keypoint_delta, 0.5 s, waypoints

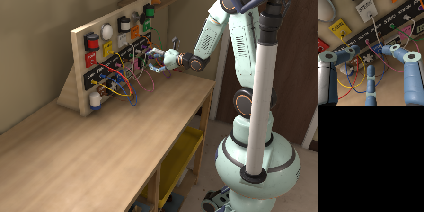R -4 631 1344, -81 24 53, 45 83 32, 49, tips 0 -33 147, 28 17 147, -28 16 147. Base. Camera 877, 2 56 83, 100 -4 0

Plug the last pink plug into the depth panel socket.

done
